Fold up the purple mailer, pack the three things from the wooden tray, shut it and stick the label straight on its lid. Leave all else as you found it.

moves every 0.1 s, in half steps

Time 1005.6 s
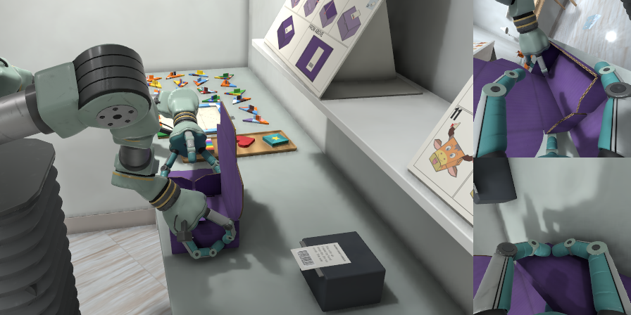C526 R495649461569572508433560543009t500489632i510503630m487509633e458552413 L475634505517535408412548502136t500580647i548472651m421454640e398617582

R523496515 L525496514t502492503 B489494500
R527498518 L528496515t502493502i502499500m508510505 B487494500
R530496519 L530496519t502493503i503499500 B486494500
R531498522 L532498519t502493502m507509504 B485494500
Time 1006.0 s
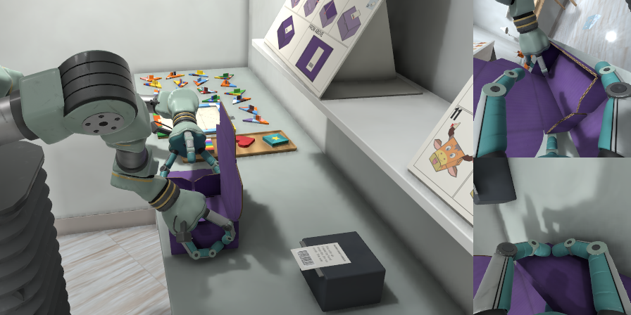C526 R495649461569572508433560543009t500489632i510503630m487509633e454553411 L475634505517535408412547502138t500581646i550471651m421454640e396616578

R533496521 L532496519t502493502i502499499 B485493500
R536498522e501512520 L535498520t502490503i499500500m508510505 B485493500
R536498522i498500500m501499499e500512522 L537498519t502489504i497502500m510511506 B485493500
R536496522e500512522 L537496519t502490503i497501500 B485493500
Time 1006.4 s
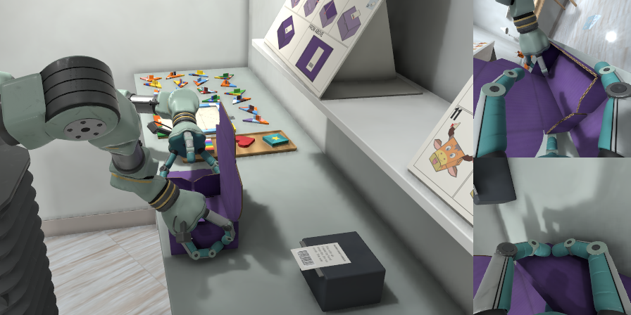C526 R495649461569572508433560543009t500489632i510503631m486509633e448555409 L475634504517535408412547502137t500580647i550472651m421454640e395614572

R534496523 L535496520t502491503m509511506 B485493500
R531496522m502498498 L532496519t502492503 B485493500
R531496520 L531496518t502492502i501499500m508511505 B486494500
R528498519 L529498517t502493502i503499500m507510505 B487494500
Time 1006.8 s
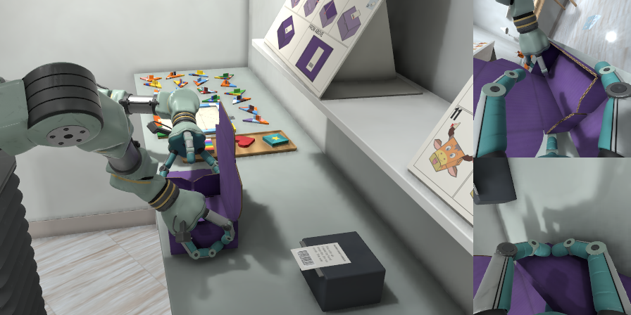C526 R495649461569572508433560543009t500489632i509503631m486509633e443556408 L474634505517535408412548502136t500581646i549472650m421454640e394612565

R527498518 L528498515t502493502i504498500 B489495500
R523498515 L522498513t502494502m505509504 B490495500
R520496512 L519496511t502495502i503498499m505508504 B492496500
R515496508 L515496508t502494503i501499500 B493497500
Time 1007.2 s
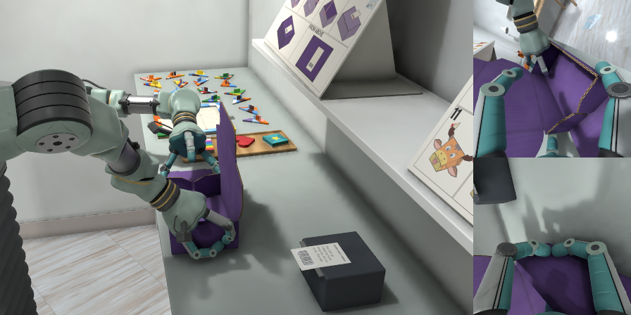C526 R495649461569572508433560543009t500489632i509503631m486509633e439558407 L475634505517535408412548502140t500581646i552470650m420455640e394611560

R510496506 L511496503t502492503m507509505 B495498500
R506498504 L506498504t502491503i499501500
Lt502488503i495503500m511511506
Lt502488504i494504501m512512507
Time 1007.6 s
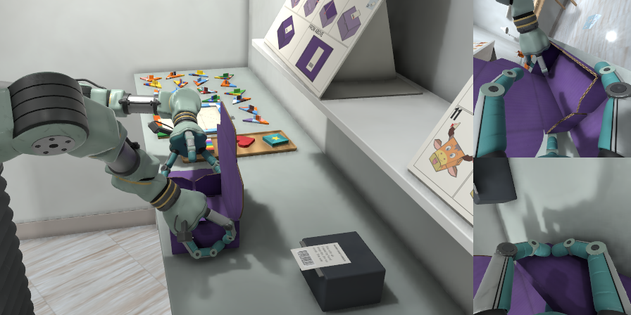C526 R496649461569572508433560543009t500489632i509503631m486509633e438559407 L475634505517535408412548502137t500580647i550471650m421454640e394610558

Lt502491503m511512506
Lt502492503i500500501m509511506
Lt502493503i502499500m508510505
Lt502492502
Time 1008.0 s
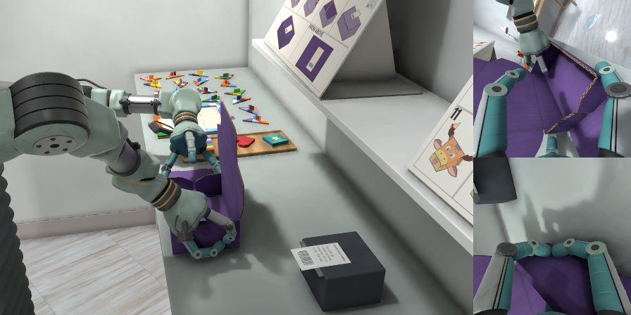C526 R496649461569572508433560543009t500489632i509503631m486509633e438559407 L475634505517535408412548502137t500581646i549472651m421454640e394610558

L498496496t502491503i500500499m509511506
Lt502490503
Lt502492503
Lt502493503i503498500m507510505
R497496499 Lt502494502i505497500m505509504
Lt502495502i506497499m504507503
Lt502493503i503499500m505508504
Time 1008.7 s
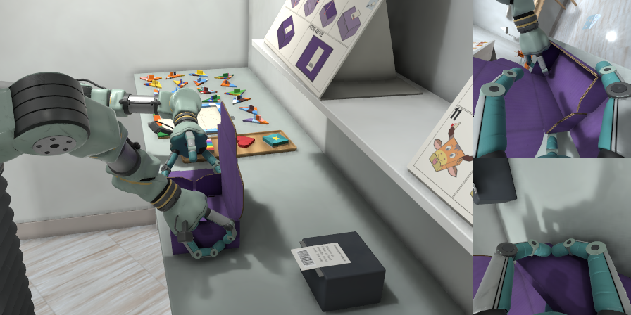C526 R496649461569572508433560543009t500489632i509503631m486509633e438559407 L475634505517535408412548502140t500582646i552470650m421454640e394610558

Lt502490503i498501500m508510505
R498498496502500495500 Lt502489503i496502500m509510505
R496500497503500492500e504518495 Lt502486504i492504501m513513507
R496502497502500490500 Lt502489503
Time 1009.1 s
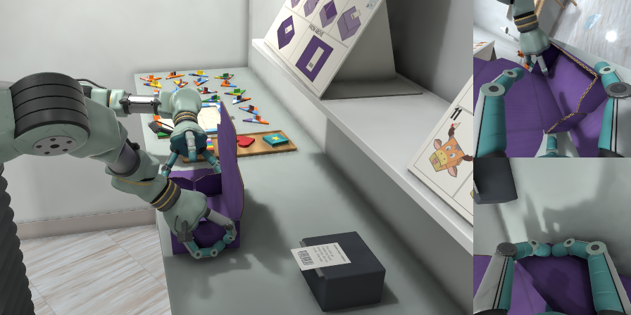C526 R496649461570571508434561543009t500489632i509503631m486509633e438560407 L475634505517535408412548502136t500580647i550471650m422454640e394610558

R497502499502500490500e507528492 Lt502491503i498501501m509512506
R497502499501500488500 Lt502492503i502499500m507511505
R497504499503500487500 Lt502493502i504498499m505510504
R497508499503500487500 Lt502493503m504510504
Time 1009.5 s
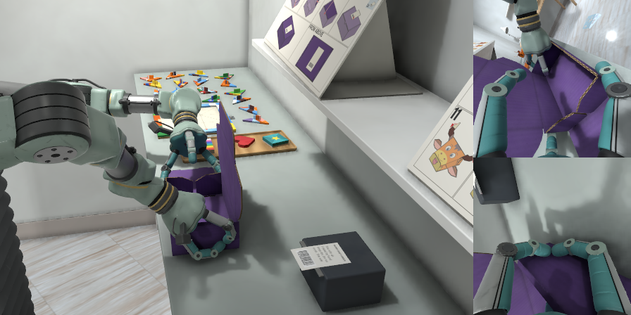C526 R496649461573568509436563544009t500489632i509503631m487509632e439562405 L475634505517535408412548502136t500582646i549472651m422454641e394610558

R497510499503500487500 Lt502492503i503498500
R496514497502500486500 Lt502493503i504498500m503509503
R496516497501498484500 Lt502493503m503508503
R496516497501498484500 Lt502489504i500500499m505509504
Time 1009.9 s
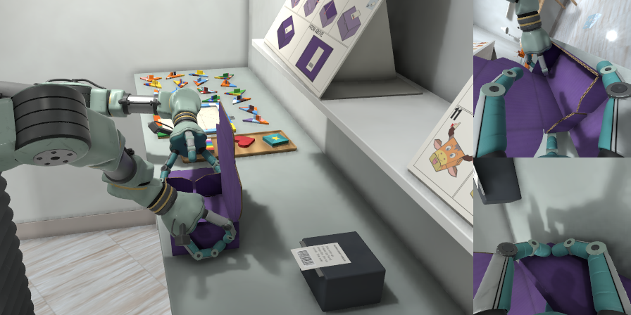C526 R496649461574566510438564545009t500489632i510503631m487509632e439563405 L475634505517535408412548502141t500583646i553470651m421454641e394610558

Rt500501499i498502500m502497499 Lt502486504i495503500m508512505
Lt502483505i490506501m512515507
Lt502486504i493504501m511514506
Lt502488504i497501501m509513506
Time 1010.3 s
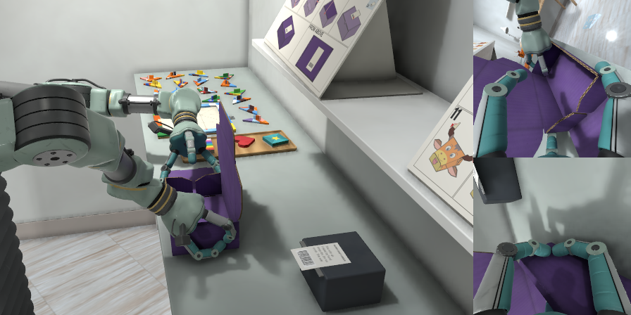C526 R496649461575566510438564545009t500489632i510504631m487509633e439563405 L475634505517535408412548502133t500581646i545474651m422454641e394610558

Lt502490503i502499500m507512505
Lt502491503i504497499m506511504
Lt502491503i505497499m505510504
Lt502492503i505497499m503509503
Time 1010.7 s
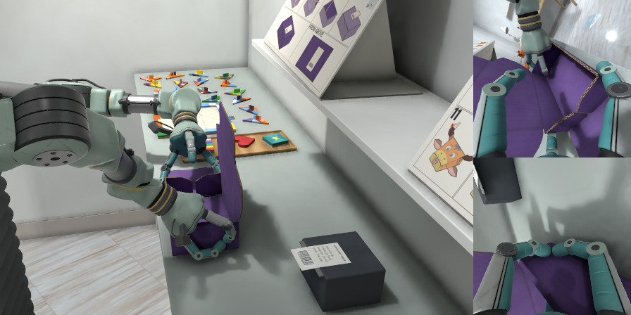C526 R496649461574566510437564545009t500489632i510504631m487509633e439563405 L475634505517535408412548502137t500582646i549472650m422454640e394610558

R496514497499500489500 Lt502492503i505497500m502508503
R496510497498500496500 Lt502492503i504498500
R495506496496500502500 Lt502491503i502499500m504508503
R496500497496500506500 Lt502488504i497502500m508510505
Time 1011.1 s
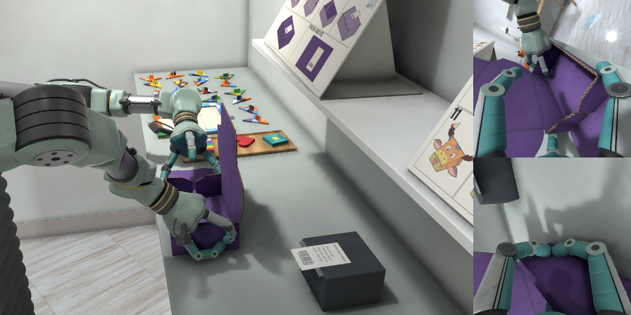C526 R496650461572569509435562544009t500489632i509504631m486509633e439563405 L475634505517535408412548502141t500582646i553469650m420455640e395610558

R496496497497500511500 Lt502487504i494504500m511511506
R496494497497500513500 Lt502487504i494504500
R499494498497500513500e504510494 Lt502489503i497502500
R502494499498500510500 Lt502491503i501500500m508510505
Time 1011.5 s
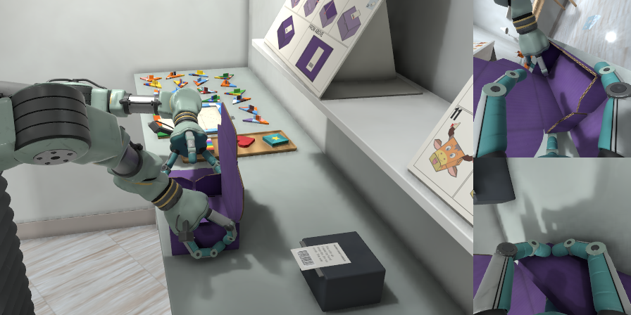C526 R496649461567574508431558543009t500489632i509504632m486509633e439562404 L475634505517535408412547502134t500580647i547473650m421455640e395610558

R507496501 Lt502493502i504498500m506509504
R510496502 Lt502494502i506496499m504507503
R514496502 Lt502495502i506496499m504507503
R514496502 Lt502496502
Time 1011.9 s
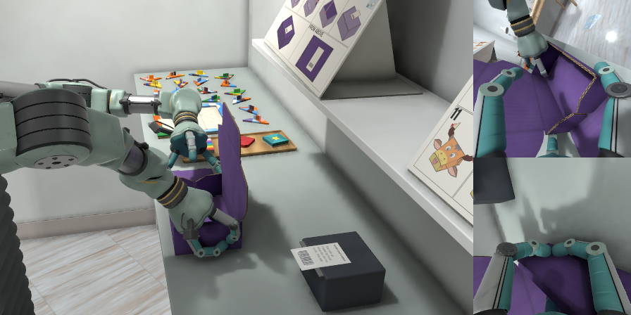C526 R497649462566575508430557543009t500489632i509504632m486509633e439563403 L476634505517535408412547502140t500580647i553469650m419454639e395610558

R513498500500500500500 Lt502494502i502499500m506507504
R513498500 Lt502493503i498501501m509508506
R513498500t500501500i498501499m503498498 Lt502491503i494503501m513510507
R511498499 Lt502491503i492505501m516512508
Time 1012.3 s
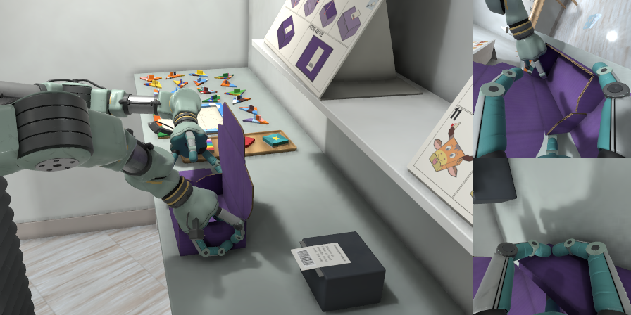C526 R500649462566575508430557542009t500490632i510504632m486510633e439564404 L476634505518535408412548501137t500578648i551471650m419454639e394610558

Lt501489502i490506500m520515509
R501498497 Lt501490502
Lt501491502i496502500m518515509
R498496496 Lt501494502i504498501m514513508
Lt501498501i510494500m509510506
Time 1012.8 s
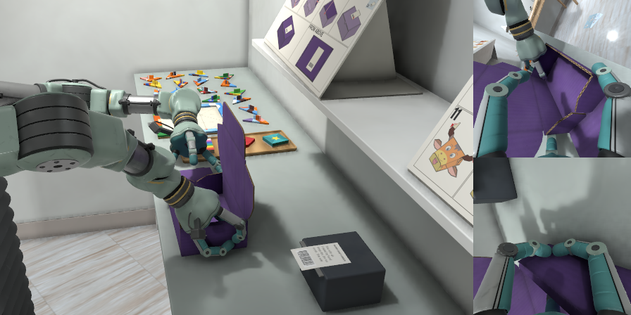C526 R500650462566575508430557542009t500490632i510504632m486510633e440564404 L476634505518535408412548501131t500577648i544475651m421453639e394610559

Lt501500500i512493499m506509505
Lt501499500
Lt501496501i502499499m510509506
L496496497t501494502i497502500m512509507
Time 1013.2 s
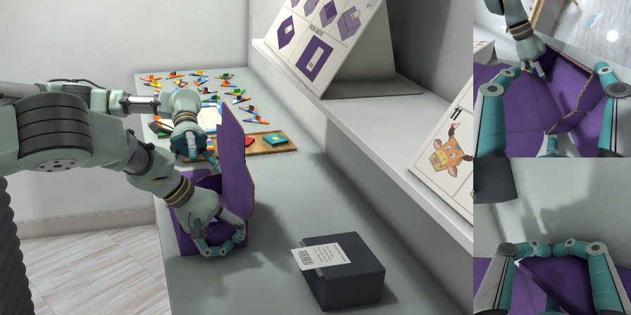C526 R500649462566575508430557542009t500490632i510504632m486510633e440564404 L476634505518535408412548501141t500580647i555469650m420454640e394610558

R499498498t500499501 Lt501492502i494504500m515510507
R502498499 Lt501493502i495503501
Rm502498499 Lt501494502
Lt501495502i500500501m512511507
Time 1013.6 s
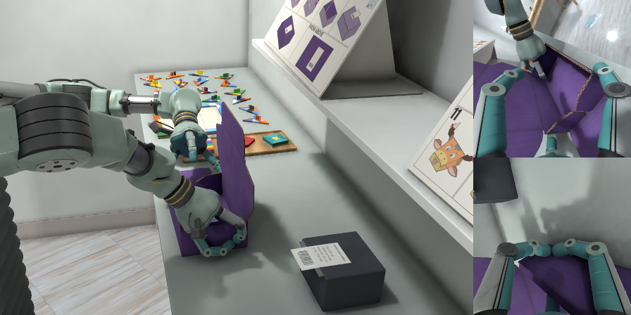C526 R500649462566575508430557542009t500489633i510504632m486510632e440564404 L476634505518535408412547501135t500579647i549472651m422454640e394610558

Rt500501499i499501500m502497499 Lt501495502i501499500m511511507
Lt501494502i500499500m512511507
Lt501493502i499500500m513512507
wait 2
R501498497 L495496496500504500500
R504498498 L495496496500508500500
R504498500 L495496496500510500500t501494502i501500500
